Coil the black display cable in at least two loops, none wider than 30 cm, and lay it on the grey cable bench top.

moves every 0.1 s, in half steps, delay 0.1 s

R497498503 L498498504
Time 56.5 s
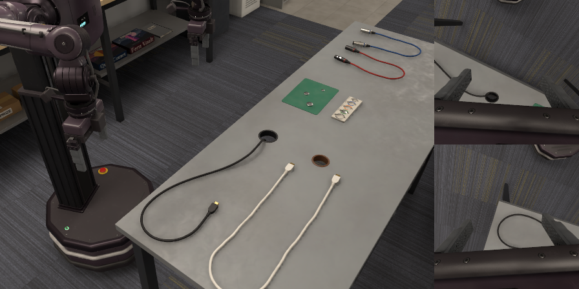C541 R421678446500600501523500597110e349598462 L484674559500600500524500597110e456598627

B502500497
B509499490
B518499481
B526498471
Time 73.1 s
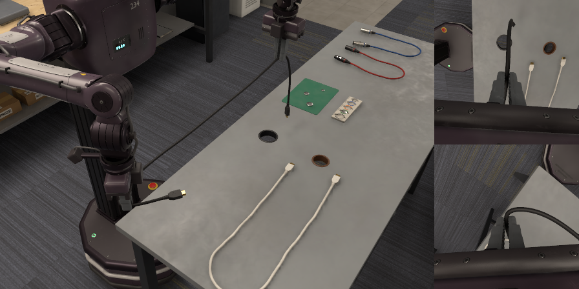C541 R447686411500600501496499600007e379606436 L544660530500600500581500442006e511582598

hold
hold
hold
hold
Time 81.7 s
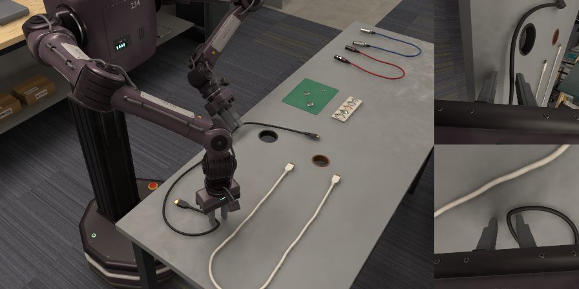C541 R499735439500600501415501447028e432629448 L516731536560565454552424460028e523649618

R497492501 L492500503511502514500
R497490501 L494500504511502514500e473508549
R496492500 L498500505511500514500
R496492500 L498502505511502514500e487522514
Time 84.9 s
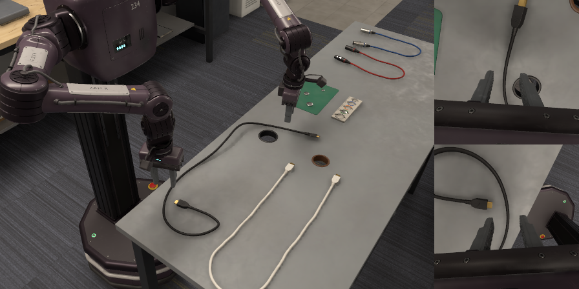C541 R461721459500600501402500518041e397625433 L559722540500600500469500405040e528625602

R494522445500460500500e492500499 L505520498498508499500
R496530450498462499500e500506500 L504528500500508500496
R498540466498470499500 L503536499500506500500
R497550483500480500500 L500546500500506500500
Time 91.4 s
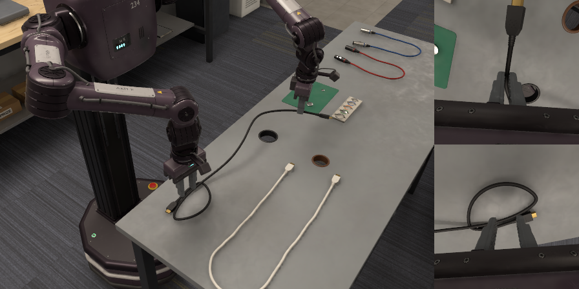C541 R477720455500600500422500438031e411625437 L568716540500600500468500405006e528623599

R509498561500600500500e536494517
R507502558500602500500e535508516
R506504553502598501500e536502518
R507506543502578501500e530504516
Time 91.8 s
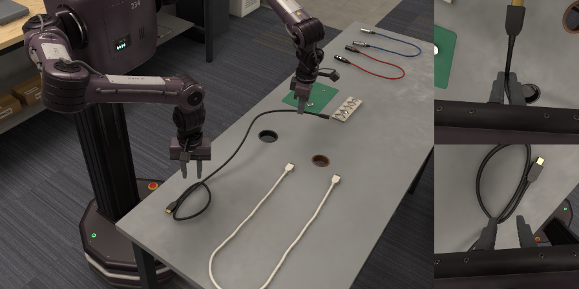C541 R480720469500600500401500510031e418624440 L568717540500600500468500405006e528623599

R504506530500556500500e518512508
R500504515500530500500
R496500505500510500500
hold
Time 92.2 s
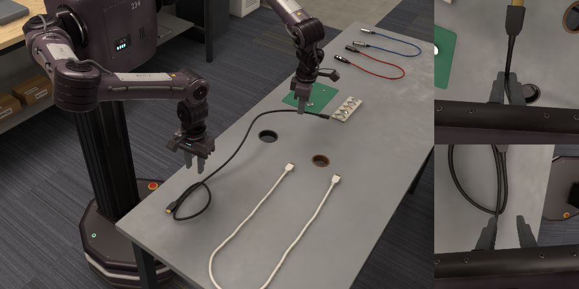C541 R482722476499600500414499552031e422625442 L568717540500600500468500405006e528623599

hold
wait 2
R498500499
hold
R496498498
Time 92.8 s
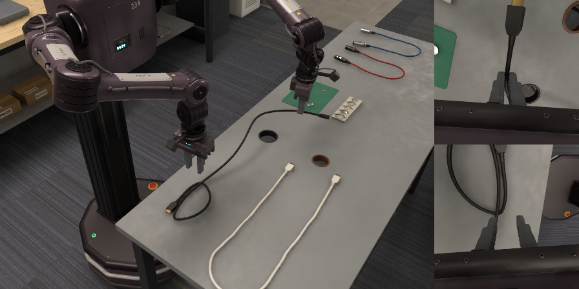C541 R481722476499600500415499553031e422625442 L568717540500600500468500405006e528623599

hold
hold
hold
R508504501501508498497
R520508505501516498496
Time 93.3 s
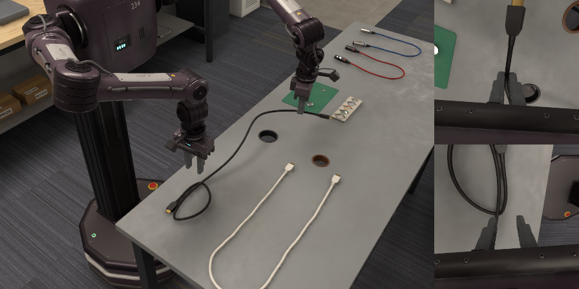C541 R481722476499600500415499553031e422625442 L568717540500600500468500405006e528623599

R529518509500524500500
R533528510498528499500
R525540507498526499500
R514544504501520498500
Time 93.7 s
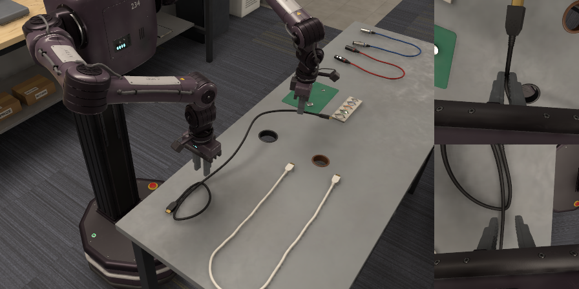C541 R488726477500600500425500566027e428629445 L568717540500600500468500405006e528623599

R504538502501512498500
R497528501500504500473
R496514500
R497502501499500497500
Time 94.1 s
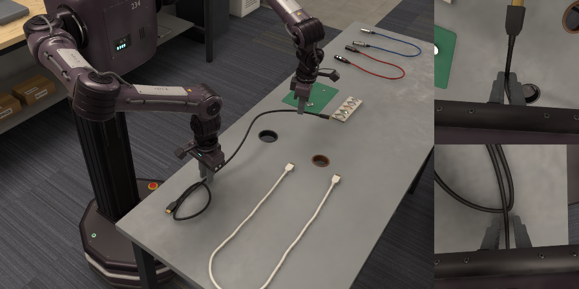C541 R490735478500600500432500573013e430634447 L568717540500600500468500405006e528623599

hold
hold
hold
R487494499500484500500 L490498493
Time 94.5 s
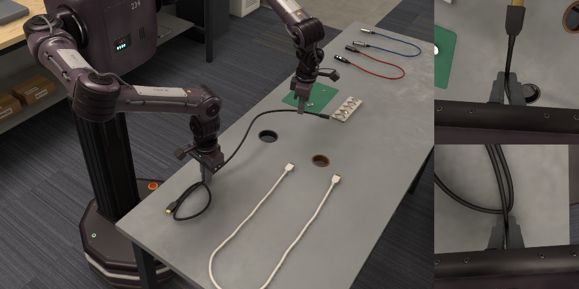C541 R490735478501600500432501573006e430635447 L568717540500600500468500405006e528623599

R474490499500466500500 L483498488
R461486498500446500500e484474486 L475496482500498500500
R452484494500432500500e478466486 L470496475
R452484489500426500500 L469498473e500498480
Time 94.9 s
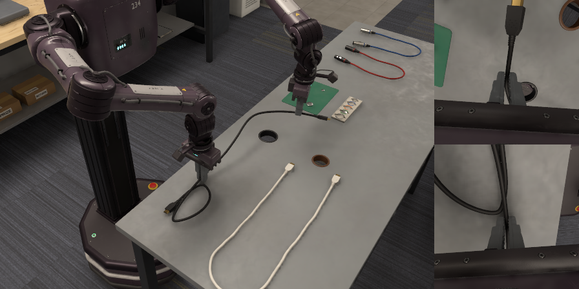C541 R485733478501600500416501554006e427631444 L565717538500600500469500405006e528623598

R456486485500426500500 L469498473500498500500e500498480
R463490479500426500500 L470496473e500500480
R469494473499424502500 L469498477e500504480
R471492467497424501500 L468498474500498500500e499500478
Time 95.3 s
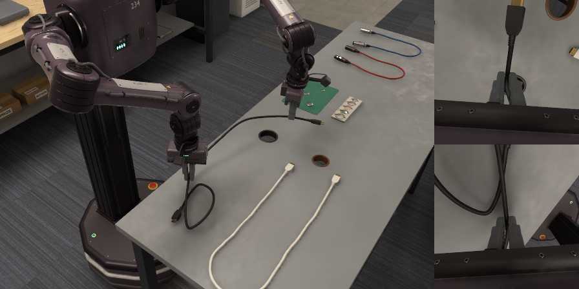C541 R476731474501600500400501500006e421624441 L559716532500600500470500405006e528623595

R471494463498424499500 L467498472
R473496459500424500500 L466496469
R474496460500424500500 L466496469
R478496461500424500500e470500489 L471498476500498500500e499494473
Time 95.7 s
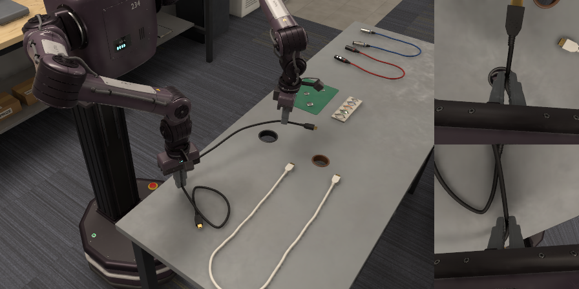C541 R470730466500600500416500445006e414619439 L552716525500600500471500404006e528623592

R483498466498424499500e475506488 L475498482e496486476
R491500467498424499500e482510492 L479498488e498490481
R500498467498422499500e495504498 L484498493499498497500
R510498463499422502500e499508497 L488498497
